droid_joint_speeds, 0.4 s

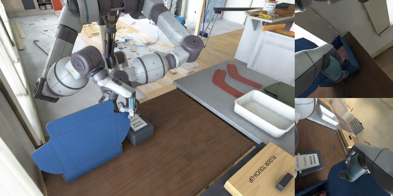R joints 38 36 -4 122 51 -88 -19, 639 -281 240, 19 -10 -98, 72 69 7, 16, tips 21 32 153, 23 84 155, 9 54 93. L joints 86 7 -100 103 42 -51 17, 484 -315 65, 24 1 -97, -4 100 0, 0, tips 21 -41 152, 25 -66 154, 9 -56 79. Torso joints 509. Base. Camera 1116 -518 736, -63 47 -61, 58 82 3

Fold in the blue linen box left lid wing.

[-0.02, 0.00, 0.00, -0.01, -0.01, 0.02, -0.01, 0.89, 0.000, 0.011, 0.000, 0.000, -0.006, 0.000, 0.000, 0.000, 0.000, 0.00, 0.00, 0.00, -0.01, 0.00, 0.00, 0.00, 1.00, 0.000, 0.000, 0.000, 0.000, 0.000, 0.000, 0.000, 0.000, 0.000, 0.000, 0.000, 0.000, 0.000]
